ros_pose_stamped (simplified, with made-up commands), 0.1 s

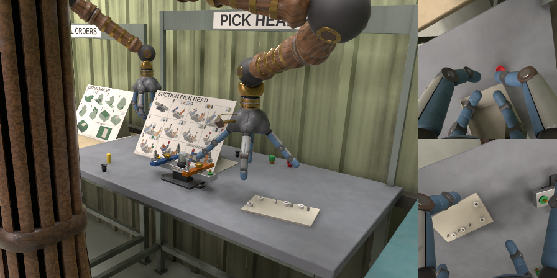R 411 -349 129, 0 0 -100, 88 47 0, 132, tips 0 -80 179, 146 0 157, 0 71 179, -146 0 158. L 686 395 139, 0 0 -100, 93 36 0, 42, tips 0 31 179, 31 0 178, 0 -30 179, -30 0 179. Base. Camera -524 -940 507, 76 60 -26, 63 -78 3
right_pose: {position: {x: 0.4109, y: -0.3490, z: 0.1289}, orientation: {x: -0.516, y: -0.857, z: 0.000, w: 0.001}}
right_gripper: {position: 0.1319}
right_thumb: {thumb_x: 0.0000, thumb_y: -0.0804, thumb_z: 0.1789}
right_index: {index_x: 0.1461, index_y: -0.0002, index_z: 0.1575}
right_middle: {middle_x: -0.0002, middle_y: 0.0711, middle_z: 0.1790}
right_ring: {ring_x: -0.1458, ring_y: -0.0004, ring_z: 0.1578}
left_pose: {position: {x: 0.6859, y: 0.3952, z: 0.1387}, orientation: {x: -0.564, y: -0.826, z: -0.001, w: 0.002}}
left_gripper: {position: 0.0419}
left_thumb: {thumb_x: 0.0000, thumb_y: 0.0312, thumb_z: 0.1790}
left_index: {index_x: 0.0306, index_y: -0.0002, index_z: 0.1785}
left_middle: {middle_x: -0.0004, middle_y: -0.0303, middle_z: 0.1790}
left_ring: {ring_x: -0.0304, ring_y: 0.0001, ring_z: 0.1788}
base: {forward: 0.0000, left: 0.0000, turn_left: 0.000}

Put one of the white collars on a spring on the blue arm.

right_pose: {position: {x: 0.4266, y: -0.3776, z: 0.1283}, orientation: {x: -0.516, y: -0.857, z: 0.000, w: -0.001}}
right_gripper: {position: 0.1149}
right_thumb: {thumb_x: 0.0000, thumb_y: -0.0724, thumb_z: 0.1789}
right_index: {index_x: 0.1462, index_y: -0.0002, index_z: 0.1577}
right_middle: {middle_x: -0.0002, middle_y: 0.0591, middle_z: 0.1789}
right_ring: {ring_x: -0.1461, ring_y: -0.0004, ring_z: 0.1576}
left_pose: {position: {x: 0.6860, y: 0.3955, z: 0.1386}, orientation: {x: -0.564, y: -0.826, z: -0.001, w: 0.002}}
left_thumb: {thumb_x: 0.0000, thumb_y: 0.0316, thumb_z: 0.1790}
left_index: {index_x: 0.0310, index_y: -0.0008, index_z: 0.1787}
left_middle: {middle_x: -0.0008, middle_y: -0.0307, middle_z: 0.1791}
left_ring: {ring_x: -0.0304, ring_y: -0.0001, ring_z: 0.1792}
base: {forward: 0.0001, left: 0.0000, turn_left: 0.000}
